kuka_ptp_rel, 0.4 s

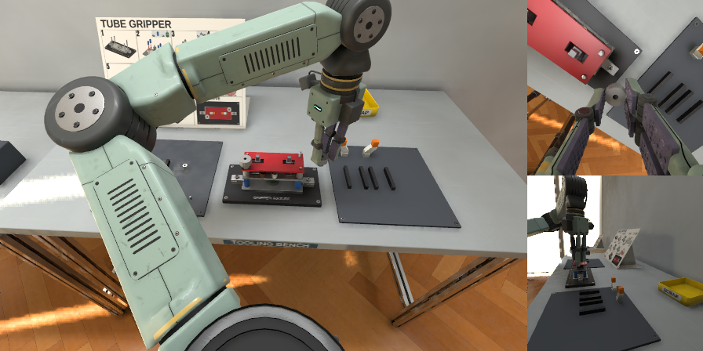R joints -43 107 69 111 66 102 -110, 624 -120 974, 0 0 -100, 59 -81 0, 24. Torso joints 591. Base. Camera 236 1 1320, 68 1 -73, 1 -100 0

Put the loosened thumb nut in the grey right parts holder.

PTP_REL {A1 3.60, A2 -1.31, A3 2.06, A4 4.26, A5 1.67, A6 -2.62, A7 40.69}
GRIP(14.3)
